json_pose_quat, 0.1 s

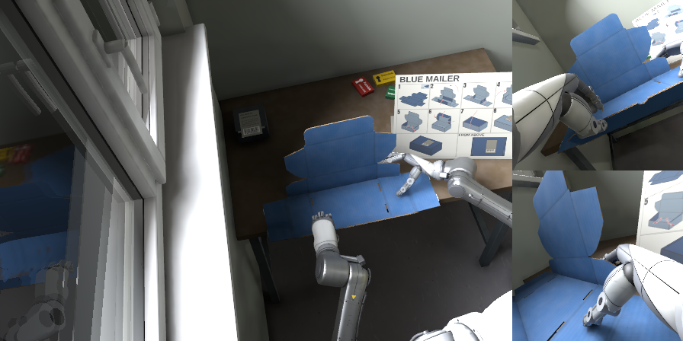R 699 5 835, 5 86 -51, 97 7 23, 104, tips 9 -9 133, 25 112 135, 6 113 136, -12 113 131. L 584 275 889, 44 -21 -87, -87 12 -47, 24, tips 15 -30 134, 23 -70 136, 6 -70 135, -11 -68 131. Base. Camera -125 539 2373, 56 -7 -82, -34 -93 -15
{"right": {"position": [0.699, 0.005, 0.835], "rotation": [0.289, -0.549, -0.673, -0.403], "gripper": 0.104, "thumb": [0.009, -0.009, 0.133], "index": [0.025, 0.112, 0.135], "middle": [0.006, 0.113, 0.136], "ring": [-0.012, 0.113, 0.131]}, "left": {"position": [0.584, 0.275, 0.889], "rotation": [0.104, -0.621, 0.742, -0.229], "gripper": 0.024, "thumb": [0.015, -0.030, 0.134], "index": [0.023, -0.070, 0.136], "middle": [0.006, -0.070, 0.135], "ring": [-0.011, -0.068, 0.131]}, "base": [0.000, 0.000, 0.000]}

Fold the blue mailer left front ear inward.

{"right": {"position": [0.700, 0.007, 0.819], "rotation": [0.266, -0.538, -0.682, -0.417], "gripper": 0.102, "thumb": [0.009, -0.007, 0.133], "index": [0.026, 0.117, 0.133]}, "left": {"position": [0.594, 0.318, 0.889], "rotation": [0.160, -0.644, 0.706, -0.247], "gripper": 0.044, "thumb": [0.013, -0.019, 0.134], "index": [0.024, -0.082, 0.136], "middle": [0.007, -0.082, 0.135], "ring": [-0.011, -0.080, 0.131]}}
